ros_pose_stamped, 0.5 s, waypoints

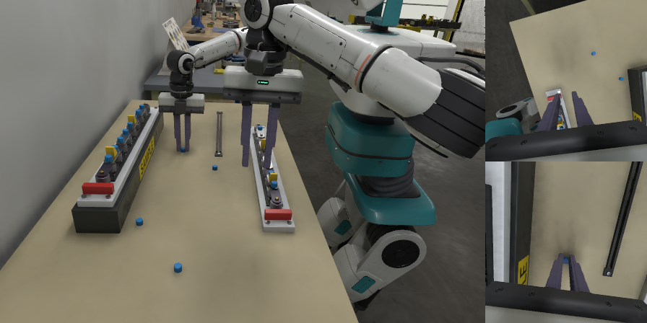R 573 -49 15, 0 0 -100, -100 -9 0, 14. L 355 339 187, 0 0 -100, 100 0 0, 29. Base. Camera 372 912 479, 1 -89 -46, -100 -4 5
right_pose: {position: {x: 0.5733, y: -0.0494, z: 0.0153}, orientation: {x: -0.737, y: 0.676, z: 0.001, w: 0.002}}
right_gripper: {position: 0.0142}
left_pose: {position: {x: 0.3546, y: 0.3394, z: 0.1865}, orientation: {x: -0.709, y: -0.706, z: -0.001, w: 0.002}}
left_gripper: {position: 0.0288}
base: {forward: 0.0000, left: 0.0000, turn_left: 0.000}

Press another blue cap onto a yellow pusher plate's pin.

right_pose: {position: {x: 0.5562, y: -0.0497, z: 0.0405}, orientation: {x: -0.737, y: 0.676, z: 0.001, w: 0.002}}
right_gripper: {position: 0.0000}
left_pose: {position: {x: 0.3546, y: 0.3392, z: 0.1865}, orientation: {x: -0.709, y: -0.706, z: -0.001, w: 0.002}}
